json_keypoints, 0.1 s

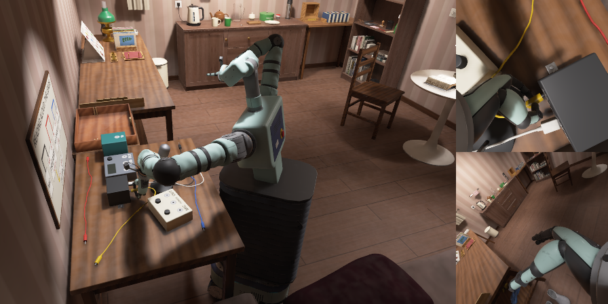R 401 -362 339, 90 -32 -30, -42 -80 -43, 81, tips 13 -10 103, 18 89 104, 3 90 105. L 509 325 35, 71 -29 -64, 48 -47 74, 1, tips 15 -29 90, 15 -47 91, 6 -38 52. Base. Camera -210 1273 998, 25 -80 -55, -95 -32 4
{"right": {"points": [292.9, -323.6, 374.9, 422.2, -321.5, 360.5, 379.5, -401.8, 317.4], "thumb": [12.6, -10.3, 103.3], "index": [17.8, 89.0, 104.3], "middle": [3.4, 89.6, 105.3]}, "left": {"points": [423.9, 360.0, 111.8, 514.0, 319.6, 42.8, 503.9, 329.7, 26.9], "thumb": [15.5, -28.6, 89.9], "index": [15.4, -47.3, 91.5], "middle": [5.5, -37.8, 52.3]}, "base": [0.0, 0.0, 0.000]}

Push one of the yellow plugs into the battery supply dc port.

{"right": {"points": [292.8, -323.6, 374.9, 422.1, -321.6, 360.4, 379.4, -401.9, 317.5]}, "left": {"points": [429.6, 366.2, 112.0, 519.5, 326.3, 42.5, 510.0, 335.7, 27.6], "thumb": [19.3, -48.0, 78.4], "index": [20.0, -28.8, 77.8], "middle": [5.5, -37.8, 52.2]}, "base": [0.0, 0.1, 0.000]}
